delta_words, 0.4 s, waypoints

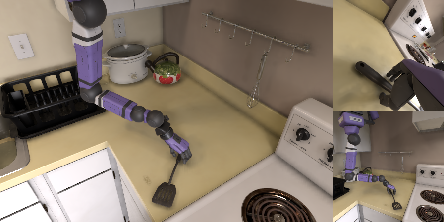R 53 835 740, -1 100 -2, 94 0 -34, 44, tips 15 20 122, 21 82 124, 4 77 123, -12 78 120, -28 80 106. Base. Camera 850, -1 61 79, 100 1 0

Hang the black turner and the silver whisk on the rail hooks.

R right 0 tipaway 0 close 27t501517496i500484499m500495498r500500500l499500501
